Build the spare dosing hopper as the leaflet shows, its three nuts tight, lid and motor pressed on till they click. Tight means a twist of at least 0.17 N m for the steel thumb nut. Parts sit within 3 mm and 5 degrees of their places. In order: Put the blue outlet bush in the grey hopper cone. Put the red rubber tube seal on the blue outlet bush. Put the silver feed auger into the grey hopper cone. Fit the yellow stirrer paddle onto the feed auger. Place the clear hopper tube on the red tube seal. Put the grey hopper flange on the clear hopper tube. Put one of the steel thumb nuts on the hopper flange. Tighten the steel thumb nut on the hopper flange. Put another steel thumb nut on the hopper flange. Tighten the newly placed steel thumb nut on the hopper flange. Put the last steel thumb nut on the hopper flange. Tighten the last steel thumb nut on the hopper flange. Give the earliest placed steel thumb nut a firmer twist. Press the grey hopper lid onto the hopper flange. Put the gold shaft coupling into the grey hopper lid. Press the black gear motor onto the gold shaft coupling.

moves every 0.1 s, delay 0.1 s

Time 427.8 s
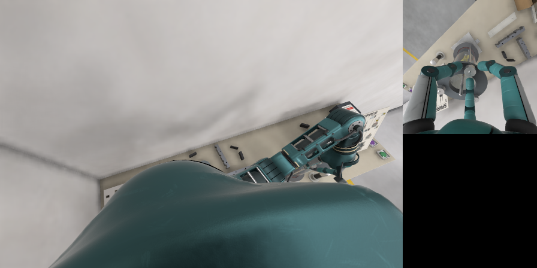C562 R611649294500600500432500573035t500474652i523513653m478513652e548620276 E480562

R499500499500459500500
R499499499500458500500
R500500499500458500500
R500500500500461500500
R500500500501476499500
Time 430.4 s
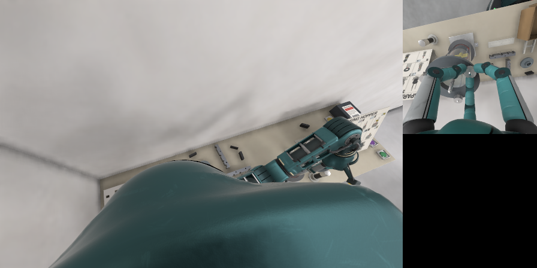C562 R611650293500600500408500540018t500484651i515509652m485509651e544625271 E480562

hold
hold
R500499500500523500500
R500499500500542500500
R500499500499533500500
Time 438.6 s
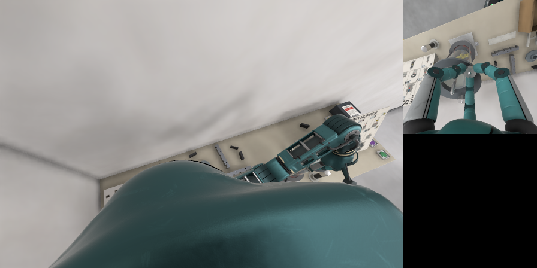C562 R611650294500600500416500554017t500483651i514508652m485509652e546623274 E480562

R500498500499514499500m536478470
R501499501m537477469
R501499501500501500500i466481472m537477469
R501500500500500500500i467481472m537477468
Rm537477468
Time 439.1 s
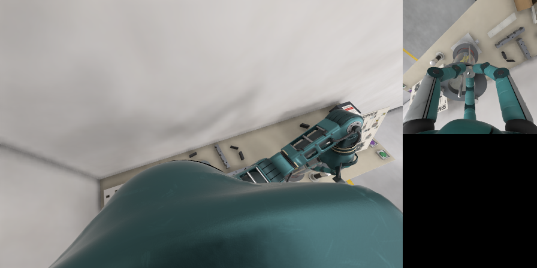C562 R611650293500600500434500575018t500482652i513508651m484509653e548620276 E480562

R501500500m537477468
Rm537476468
Rt499526485i471484478m532479475
Rt500511495i487493493m515490492
Rt500499500i500500501m500500501
Rt500499500i501500500m499500500
Rt500499499i501501499m499500499
Rt500499500i501501499m499501499
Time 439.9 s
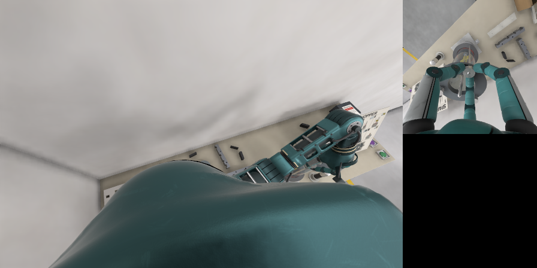C562 R611650293501600500434500575022t500480652i515509653m482510654e548620276 E480562

Rt500496500i503502499m497502499
Rt500493500i507504500m494503499
Rt500495500i507504500m496502499
Ri504502501m498501500
hold
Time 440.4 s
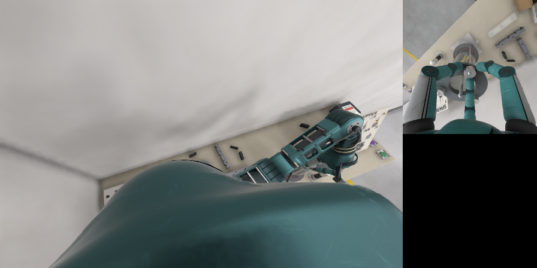C562 R611650293500600500434500575035t500474652i522513652m478513652e548620276 E480562

R500500500
R501499500
R501497501
R500496500
hold
hold
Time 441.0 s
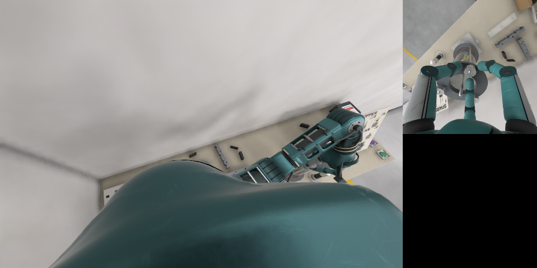C562 R611649294500600500434500575036t500474652i523513653m477513652e548620276 E480562

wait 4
R500501500
hold
hold
hold
R499489500t500501500i498499499m502499499
R500479500t500505498i492496497m507496497
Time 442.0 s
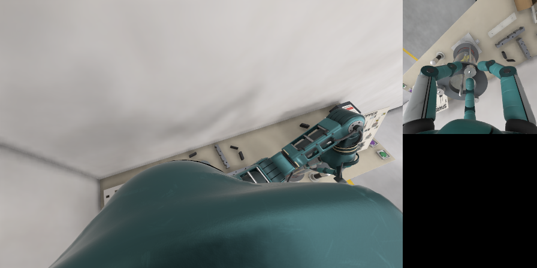C562 R611649293500600500434500575036t500474652i523513653m477513652e548620276 E480562

R506473501501497501500t500502500i497498499m503498499
R512474502501493501500t500506498i492496497m507496497
R522480505500488501500t500498502i504502502m497502502
R529489509500485501500t500497501
R531498511500484500500
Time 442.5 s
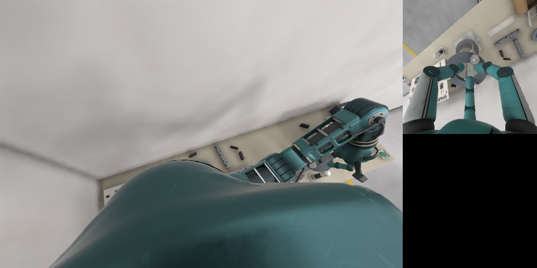C562 R616638295499600500427499568024t500478651i517510650m483510650e554613278 E480562

R530505511500484499500
R526509510500484499500
R522509509501486498500
R517508508501489498500
R513506505501492499500
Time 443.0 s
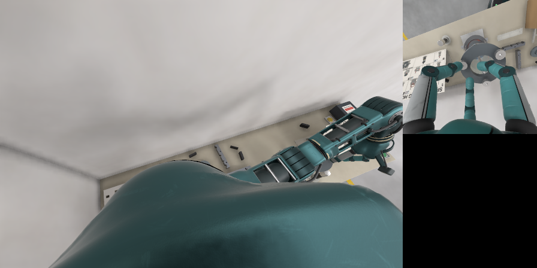C562 R630640300499600500411499545033t500475652i522513653m479512652e560604279 E480562

R507503503500495499500
hold
hold
hold
R499509499
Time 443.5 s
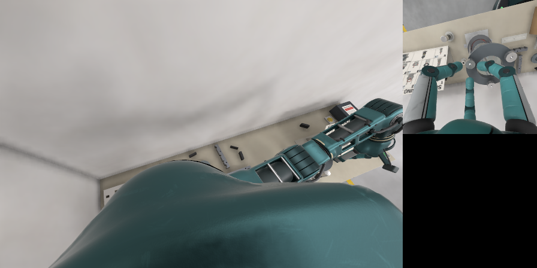C562 R634641301500600500407500537034t500475652i522513653m479512652e561602279 E480562

R499518499
R500521499
R500518500
R500511500
R499504500
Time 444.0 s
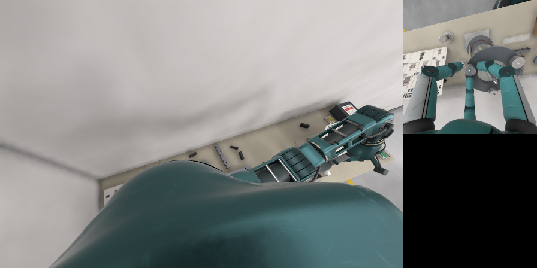C562 R634649301500600500407500538034t500475652i522513653m479512652e560604278 E480562

hold
hold
R510499507
R516499514
R505499515
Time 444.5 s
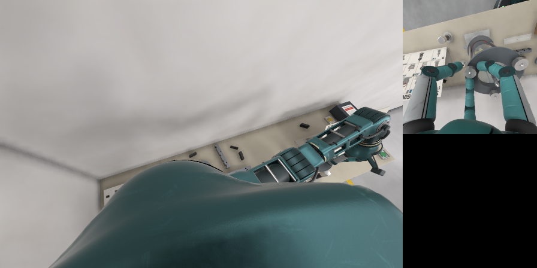C562 R635650302500600500407500538034t500475652i522513653m479512652e561603279 E480562

R491500513i494496498
R483501508i490494497
R481500500i491495497
R482500490i497498499
R486500482i501500500
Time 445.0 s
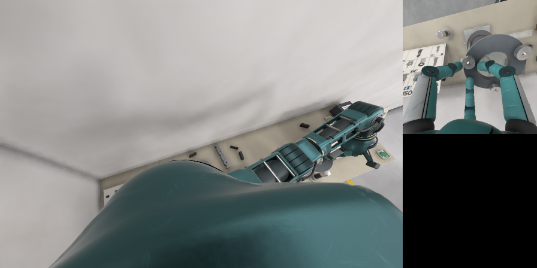C562 R631650306501600500407501538033t500474652i521512652m479512652e558605280 E480562

R491502474t500506499
R496502474t500511498
R505499481t500511497
R515499488t500503499
R521501497t500499500
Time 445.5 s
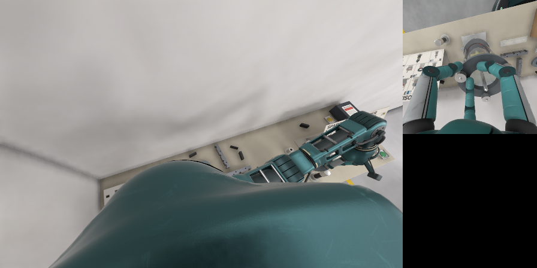C562 R630650297500600500407500537032t500476652i521512652m479512653e557611276 E480562

R526501503
R526501508m507496498
R520501511t500499500m510494497
R507500516
R494498518m501499499
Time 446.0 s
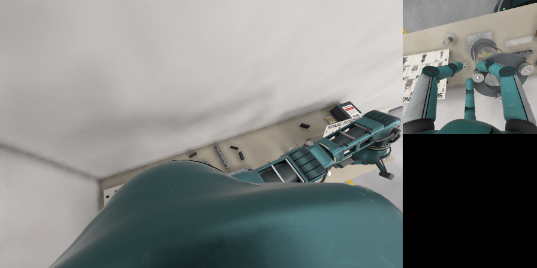C562 R639650299499600500407500537034t500475652i521512652m478513653e563599277 E480562

R484498508m499501500
R478499500
R483501499
R493501499
hold
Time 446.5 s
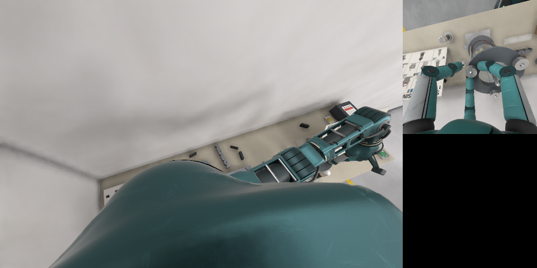C562 R634650302501600500407501537034t500475652i522513652m479512652e560605278 E480562

R501500497
hold
R500499499
hold
hold
